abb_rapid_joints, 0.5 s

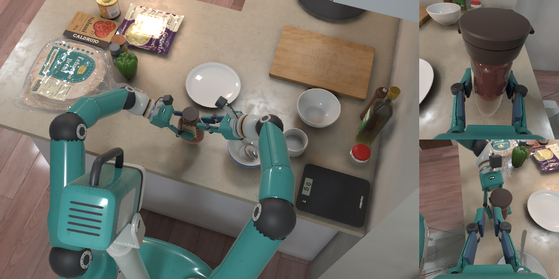R joints -7 25 93 41 55 83, 532 -24 1132, 15 81 -57, 98 -18 0, 14. L joints 4 47 85 56 64 55, 572 30 1005, 4 -93 -38, -100 -5 1, 51. Torso joints 554. Camera -129 -218 2321, 46 12 -88, 30 -95 2
T_ROB_R: MoveAbsJ [-6.8,24.8,93.4,41.3,55.2,82.8], vmax, fine, tool0;
T_ROB_R: g_MoveTo 14.3;
T_ROB_L: MoveAbsJ [4.3,47.2,85.3,55.7,63.8,54.7], vmax, fine, tool0;
T_ROB_L: g_MoveTo 50.7;
Set_torso [554.2];

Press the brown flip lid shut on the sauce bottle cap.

T_ROB_R: MoveAbsJ [-0.6,20.9,91.8,39.0,63.3,81.8], vmax, fine, tool0;
T_ROB_R: g_MoveTo 60.4;
T_ROB_L: MoveAbsJ [2.3,52.5,68.5,60.0,54.1,69.1], vmax, fine, tool0;
T_ROB_L: g_MoveTo 39.4;
